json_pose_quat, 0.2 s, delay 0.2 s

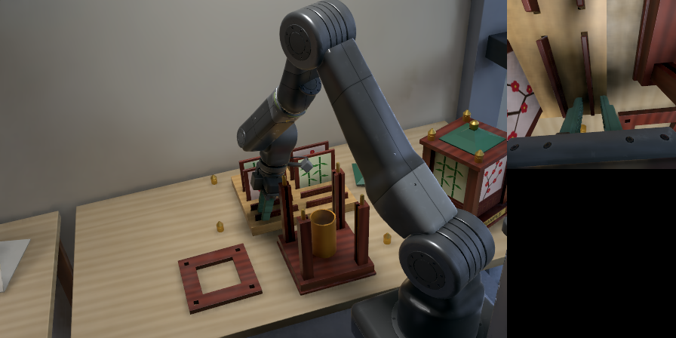R 537 186 50, 1 25 -97, -100 6 0, 26. Camera -479 452 899, 80 -20 -56, -31 -95 -10
{"arm": {"position": [0.537, 0.186, 0.050], "rotation": [0.092, -0.681, 0.721, 0.090], "gripper": 0.026}}

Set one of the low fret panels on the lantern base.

{"arm": {"position": [0.538, 0.185, 0.048], "rotation": [0.093, -0.681, 0.721, 0.089], "gripper": 0.000}}
